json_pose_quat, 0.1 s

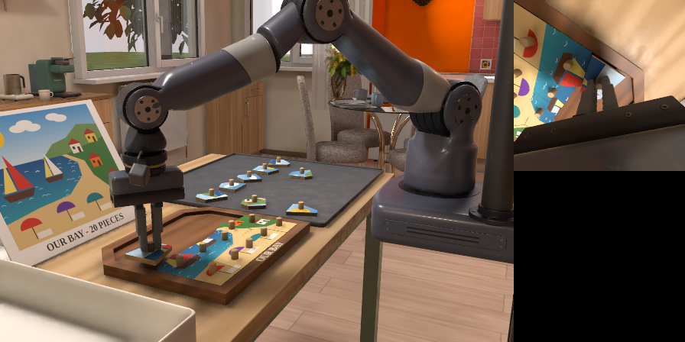R 442 496 53, -1 -1 -100, 65 76 -1, 11. Base. Camera -79 1138 376, 44 -87 -24, -89 -45 0
{"arm": {"position": [0.442, 0.496, 0.053], "rotation": [0.002, -0.346, -0.938, 0.003], "gripper": 0.011}, "base": [0.000, 0.000, 0.000]}

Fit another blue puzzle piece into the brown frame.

{"arm": {"position": [0.442, 0.495, 0.050], "gripper": 0.000}}
